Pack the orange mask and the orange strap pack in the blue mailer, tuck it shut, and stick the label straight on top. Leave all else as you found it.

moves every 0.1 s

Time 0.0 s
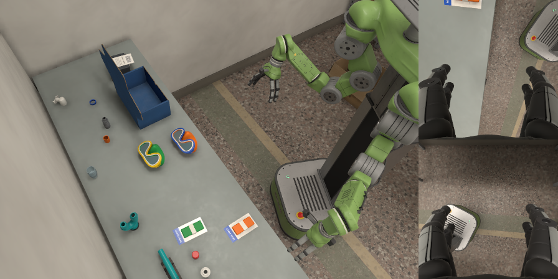C557 R568810521471591470439507579126t518426647i518574647m482574647r482426647e645786502 L591802336484599502578511562126t518574647i518426647m482426647r482574647e645768392

R501500500 L501499500
hold
Re498505501 Le500499500
hold
L501500501
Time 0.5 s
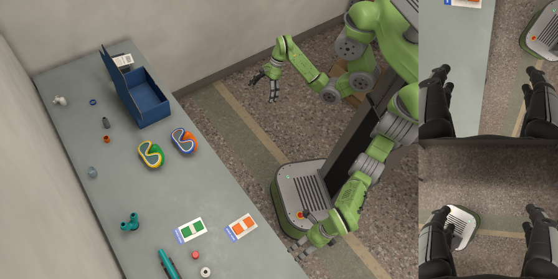C557 R568810521471591470439507579126t518426647i518574647m482574647r482426647e644788503 L592801336484599502578511562126t518574647i518426647m482426647r482574647e645767392

hold
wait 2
B500499502
B501493511
B503483526
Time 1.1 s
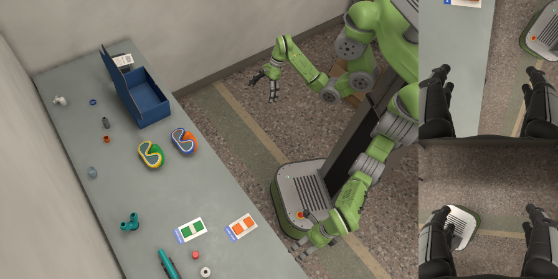C557 R568810521472591470439507579126t518426647i518574647m482574647r482426647e643788503 L593802336484599502577511563126t518574647i518426647m482426647r482574647e645767392

B506472543
R499501505 B508464557
B510458567
B511454572
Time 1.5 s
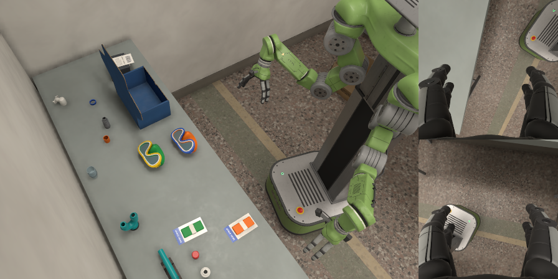C557 R554810518476591466428507569126t518426647i518574647m482574647r482426647e631787512 L606801339484599500567511573126t518574647i518426647m482426647r482574647e650767403

B511454572
B510458567
B509464559
B507472546
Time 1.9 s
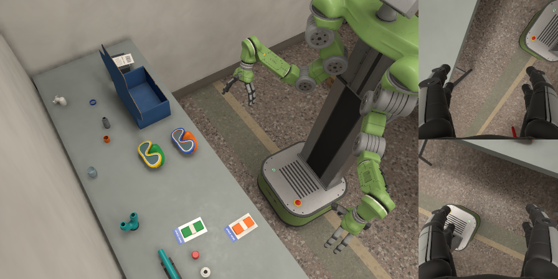C557 R535810511484591461415507552126t518426647i518574647m482574647r482426647e612787521 L624801347485599496550511586126t518574647i518426647m482426647r482574647e654767419

B504481531
hold
hold
hold
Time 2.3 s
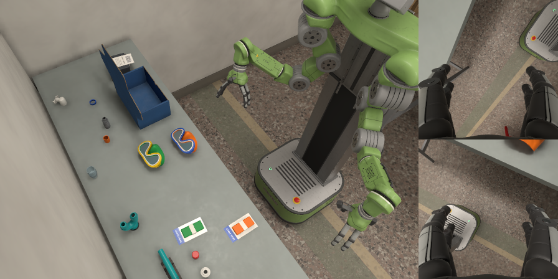C557 R532810509486591461413507549126t518426647i518574647m482574647r482426647e610787522 L627801348485599496547511588126t518574647i518426647m482426647r482574647e655767420

hold
hold
hold
hold
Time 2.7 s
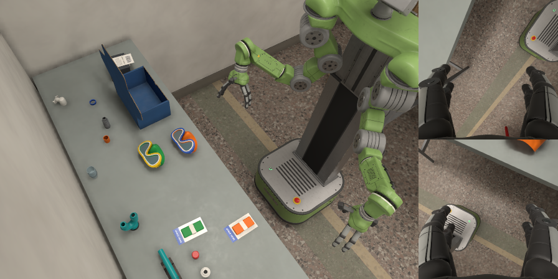C557 R533810509485591461413507549126t518426647i518574647m482574647r482426647e610787522 L628802348485599496547511588126t518574647i518426647m482426647r482574647e655767420

L501500501
L504502499499501498500
L508504496497503496500
L511506494495505493500
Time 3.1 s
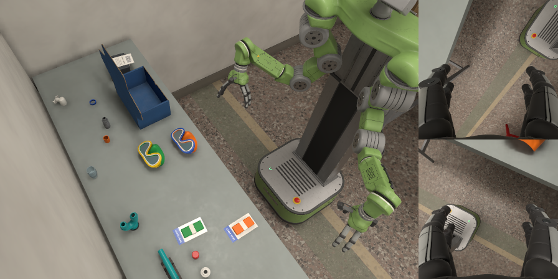C557 R533810509485591461413507549126t518426647i518574647m482574647r482426647e610787522 L629803347487599494549511587126t518574647i518426647m482426647r482574647e655768420

L515507493494507491500
L518508491492509488500
L521508489491510485500
L523508487490512483500
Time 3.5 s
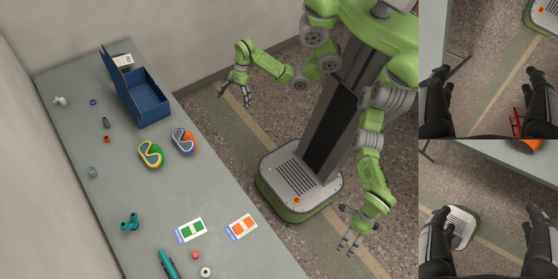C557 R533810509486591461413507549126t518426647i518574647m482574647r482426647e610787522 L637806342505598483562510577126t518574647i518426647m482426647r482574647e655771423

L526506484489515480500
L528503482488517478500
L528498480488518475500
L526493479487520472500
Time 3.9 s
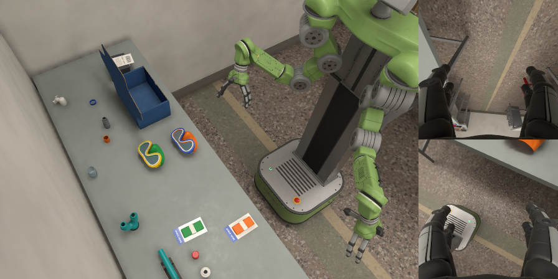C557 R533810509485591461413507549126t518426647i518574647m482574647r482426647e610787522 L648807335525591466579501561126t518574647i518426647m482426647r482574647e655774425

L524487477487522469500
L519481477487524467500
L514476477487526464500
L505473479488528462500
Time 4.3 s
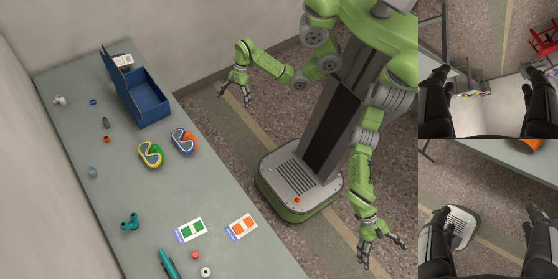C557 R533810509486591461413507549126t518426647i518574647m482574647r482426647e610787522 L656800324545565439589470535126t518574647i518426647m482426647r482574647e656778431

L493479482491530460500
Re500499500 L477495486495534459500e508517519
L463513491499537457500
L452524498500539456500
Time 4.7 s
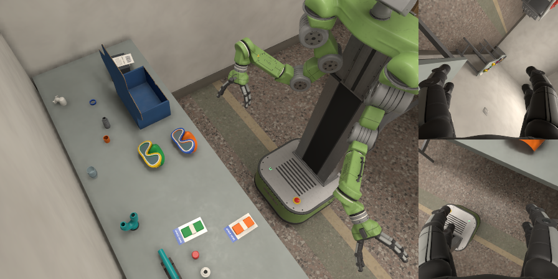C557 R533810509486591461413507549126t518426647i518574647m482574647r482426647e610787522 L648796317539534414566425500126t518574647i518426647m482426647r482574647e659783438

L446522504498540459500
L446507507492538467500
L448482509486534477500
L444458511479533484500
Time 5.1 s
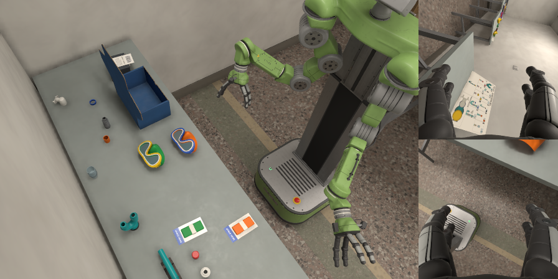C557 R533810509486591461413507549126t518426647i518574647m482574647r482426647e610787522 L625798319502513401519403488126t518574647i518426647m482426647r482574647e664786446

L430437513473534487500
L500499500500500500500
L501499500500500499500
hold
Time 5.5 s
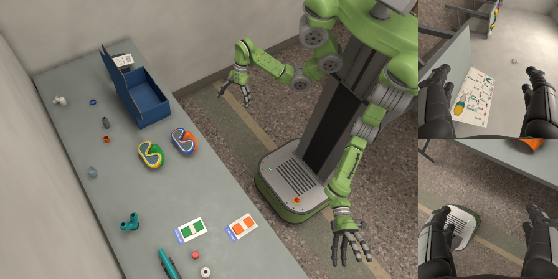C557 R533810509486591461413507549126t518426647i518574647m482574647r482426647e610787522 L624797319501512401518402488126t518574647i518426647m482426647r482574647e664785446

hold
hold
L501500500
L501500500
hold
hold
L501500501
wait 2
R500500501501499501500
R498502503502498501500
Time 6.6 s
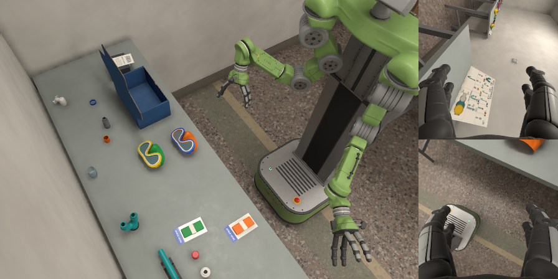C557 R533810509485591461413506548126t518426647i518574647m482574647r482426647e610787522 L624796319501512401518402488126t518574647i518426647m482426647r482574647e664785446

R497504505504496502500
R495506508506494504500
R493508510508493506500
R490509512509491506500e499500500
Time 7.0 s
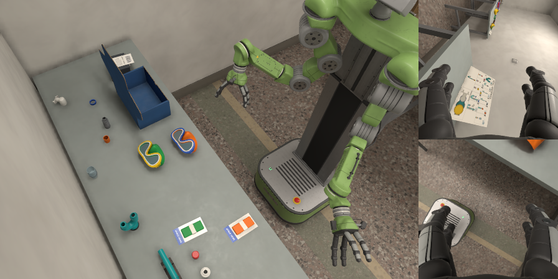C557 R530813513483593469409497541126t518426647i518574647m482574647r482426647e609788522 L624796319501512401518402488126t518574647i518426647m482426647r482574647e664785446

R488510513511489507500e500497500 Le500499500
R486510515513487508500e499498500
R484511516515485510500e500499500 Le500502500
R480510517517483511500e498500500
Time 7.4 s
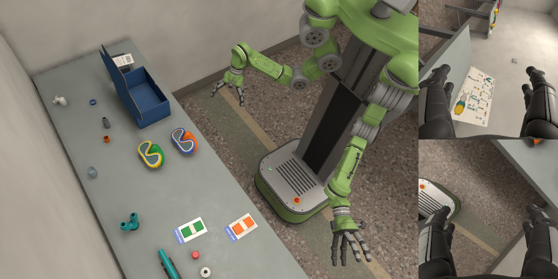C557 R525817518478596481404483524126t518426647i518574647m482574647r482426647e609787522 L624797319501512401518402488126t518574647i518426647m482426647r482574647e664785446

R477509518518481511500e499499500 Le500502500
R474508518519480512500e498500500
R471506517521478513500e500499500 Le500502500
R469504515522477514500e500499500 Le500502500
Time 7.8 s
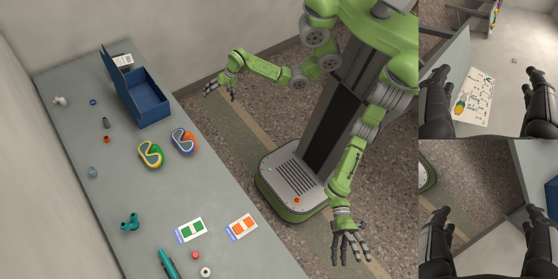C557 R514821526466594498407466489126t518426647i518574647m482574647r482426647e608787522 L624797319501512401518402488126t518574647i518426647m482426647r482574647e664786446

R466500512524475514500
R463497509525474515500
R461493505526473516500
R459489500528472517500
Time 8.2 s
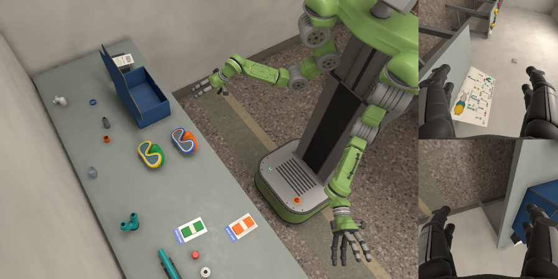C557 R498820530446583513426461445126t518426647i518574647m482574647r482426647e606788522 L624797319501512401518402488126t518574647i518426647m482426647r482574647e664786446

R459485494529471518500
R461483488530472518500
R464481484531472519500
R471484486533475519500
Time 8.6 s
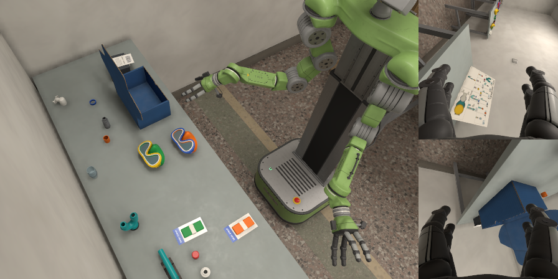C557 R481813526422560518464480409126t518426647i518574647m482574647r482426647e605791522 L624797319501512401518402488126t518574647i518426647m482426647r482574647e664786446

R484492496537479518500
R499501508542483518500 Le500496500
R508496509545484519500
R503472491544481523500
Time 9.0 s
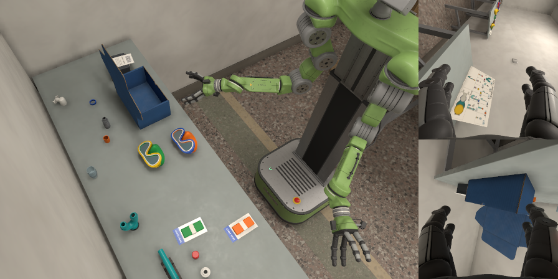C557 R477810527406529520489530405126t518426647i518574647m482574647r482426647e612794523 L624796319501512401518402488126t518574647i518426647m482426647r482574647e664785446

R491441465542476528500
R485419442540473531500
R490413428539472532500
R501421422539472531500e478496497
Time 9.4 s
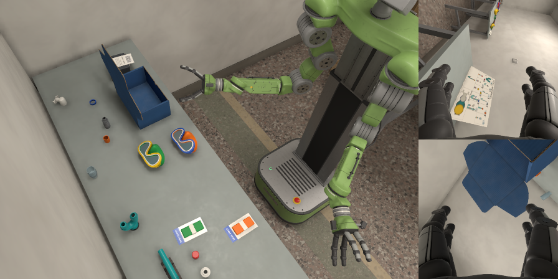C557 R472780506402485489495576435126t518426647i518574647m482574647r482426647e610793523 L624796319501512401518402488126t518574647i518426647m482426647r482574647e664785446

R512435421540472529500e477500497
R501499501500500500500e500500500
Re509498501
hold
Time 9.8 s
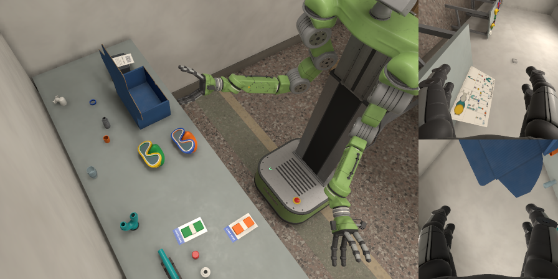C557 R473772497406477476493584447126t518426647i518574647m482574647r482426647e608792523 L624796319501512401518402488126t518574647i518426647m482426647r482574647e664786446

hold
hold
hold
R501502500 L501502500
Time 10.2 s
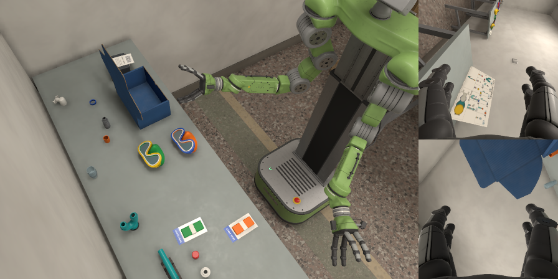C557 R473772497406477477492584446126t518426647i518574647m482574647r482426647e608793523 L624797319501512401518402488126t518574647i518426647m482426647r482574647e664786446

R501508501e500509500 L501508501e500509500
R501516501e500516500 L501516501e500516500
R501524501e500523500 L500523501e500521500
R501525500e500525500 L500524500e500523500
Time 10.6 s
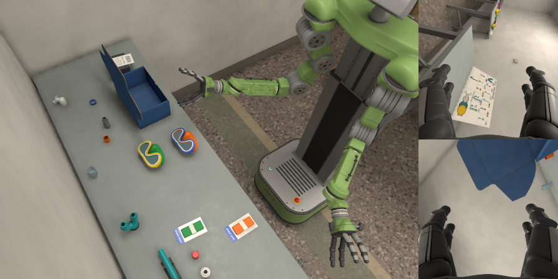C557 R473778497405477477492584446126t518426647i518574647m482574647r482426647e608799523 L624803319501512401518402488126t518574647i518426647m482426647r482574647e664791446

R500525500e500526500 L501525500e500525500
R500523500e500524500 L501523500e500524500
R501523501e500524500 L501523501e500524500
R501522501e500524500 L501522501e500523500
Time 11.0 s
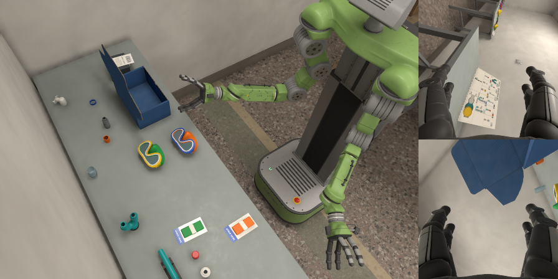C557 R473788497405477477492584446126t518426647i518574647m482574647r482426647e608809523 L624813319501512401518402488126t518574647i518426647m482426647r482574647e664801446

R501522501e500523500 L501521500e500523500
R501516500e500518500 L501516500e500521500
R501509500e500510500 L500509500e500514500
hold
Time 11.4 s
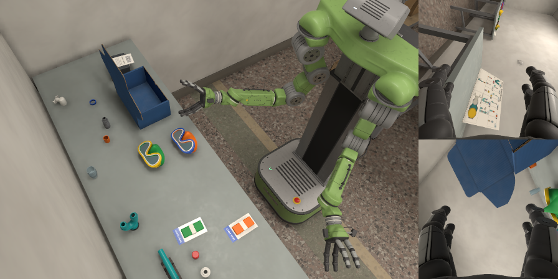C557 R473795497405477477492584446126t518426647i518574647m482574647r482426647e608816523 L624820319501512401518402488126t518574647i518426647m482426647r482574647e664809446

R501499501
Re500500499 L501499501e501500501
hold
hold
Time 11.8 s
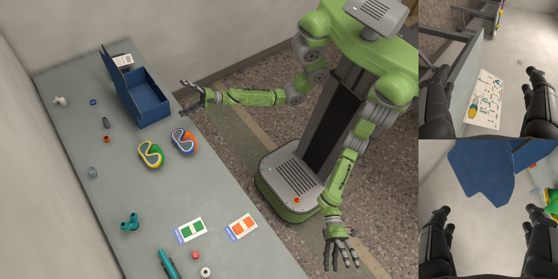C557 R473795497405477477492584446126t518426647i518574647m482574647r482426647e608816523 L624820319501512401518402488126t518574647i518426647m482426647r482574647e664809446

L498497500499501500500
L490489499496504499500
L476476498491509497500
L459461499486515495500
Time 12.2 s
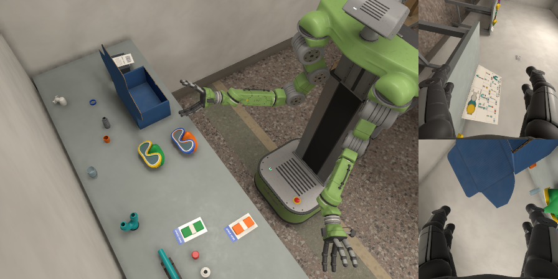C557 R473795497405477477492584446126t518426647i518574647m482574647r482426647e608816523 L619815318495506400515401493126t518574647i518426647m482426647r482574647e664810446

L444450503481521492500
L431443512477526490500
L421443524476530487500
L417448536476531484500
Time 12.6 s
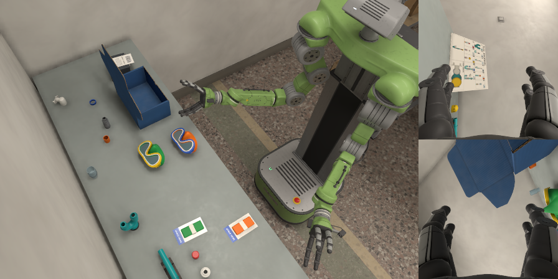C557 R473795497405477477492584446126t518426647i518574647m482574647r482426647e608816523 L591793323462481410504402519126t518574647i518426647m482426647r482574647e661812441

L419457545476532482500
L424469551478531481500e490505488
L434481552481528480500e489506488
L446492548484523479500e490504489
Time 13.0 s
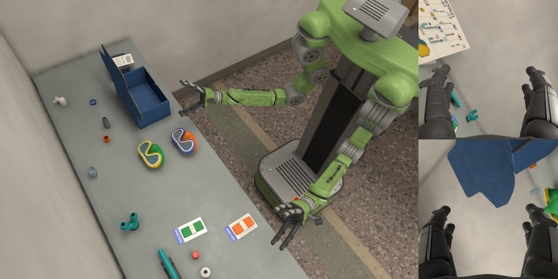C557 R473795497405477477492584446126t518426647i518574647m482574647r482426647e608816523 L559779343424473441494413549126t518574647i518426647m482426647r482574647e657813436

L458499541486519481500e491503491
L470503532489514485500e492502492
L482505521493510489500e494502494
L491502511497506494500e496502496
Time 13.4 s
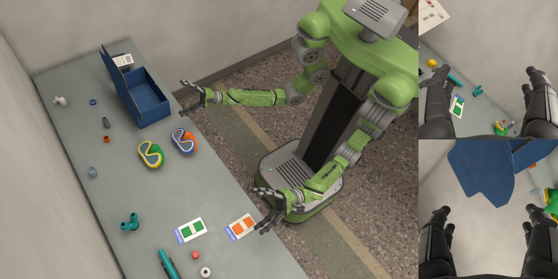C557 R473795497405477477492584446126t518426647i518574647m482574647r482426647e608817523 L545780358409483461487424564126t518574647i518426647m482426647r482574647e654814434

L498500504499502497500
hold
hold
L501500500
hold
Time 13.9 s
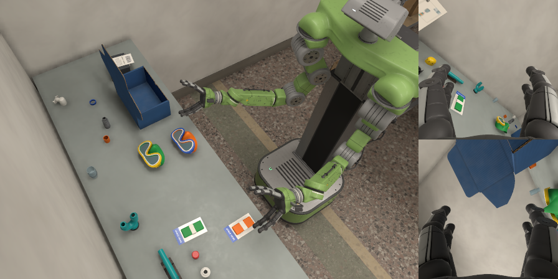C557 R473795497405477477492584446126t518426647i518574647m482574647r482426647e608817523 L544781358408485463486425565126t518574647i518426647m482426647r482574647e654814433

hold
hold
L502499501
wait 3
L500500501
